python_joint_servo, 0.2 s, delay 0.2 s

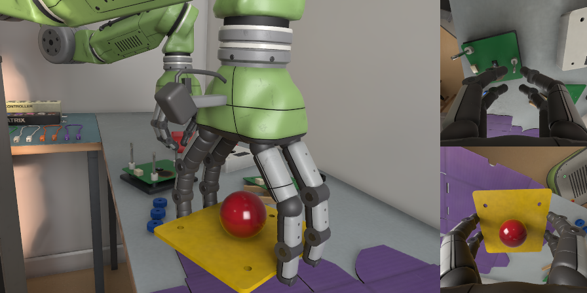R joints 6 22 20 58 136 126 -19, 588 -255 114, 0 0 -100, -85 52 0, 110, tips 19 -64 148, 18 62 147, -18 62 147, -18 -64 147. L joints -10 -21 26 103 50 -128 -79, 384 129 85, 7 -7 -99, 72 70 0, 20, tips 18 18 147, 18 -18 146, -18 -18 146, -18 18 147. Torso joints 776. Base. Camera 632 -545 270, -22 94 -26, 97 24 4
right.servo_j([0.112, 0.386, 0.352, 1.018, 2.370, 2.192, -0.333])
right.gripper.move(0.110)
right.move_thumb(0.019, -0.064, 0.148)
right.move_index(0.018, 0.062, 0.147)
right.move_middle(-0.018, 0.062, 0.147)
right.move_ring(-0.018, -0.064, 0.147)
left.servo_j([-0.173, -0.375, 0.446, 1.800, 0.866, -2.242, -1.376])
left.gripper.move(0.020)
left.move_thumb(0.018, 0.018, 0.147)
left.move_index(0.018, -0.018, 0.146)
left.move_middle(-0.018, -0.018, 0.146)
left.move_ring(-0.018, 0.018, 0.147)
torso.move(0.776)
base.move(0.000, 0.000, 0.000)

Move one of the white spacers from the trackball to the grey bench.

right.servo_j([0.112, 0.385, 0.354, 1.019, 2.369, 2.193, -0.334])
right.gripper.move(0.096)
right.move_thumb(0.019, -0.046, 0.150)
right.move_index(0.018, 0.034, 0.149)
right.move_middle(-0.018, 0.035, 0.149)
right.move_ring(-0.018, -0.035, 0.150)
left.servo_j([-0.174, -0.346, 0.360, 1.755, 0.764, -2.076, -1.483])
left.gripper.move(0.016)
left.move_thumb(0.018, 0.015, 0.147)
left.move_index(0.018, -0.016, 0.146)
left.move_middle(-0.018, -0.016, 0.146)
left.move_ring(-0.018, 0.014, 0.147)
